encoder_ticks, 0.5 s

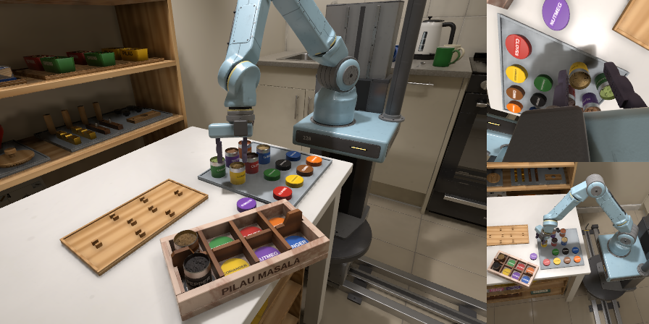R joints 31 39 28 110 -23 28 -38, 577 -62 94, 22 15 -96, 56 -83 0, 49. Torso joints 460. Base. Camera 1078 299 400, -72 -52 -46, -56 82 -3
2399,2495,2363,3297,1788,2365,1618,49,460,0,0,2048

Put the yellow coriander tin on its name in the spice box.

2423,2475,2361,3358,1793,2330,1617,49,460,0,0,2048
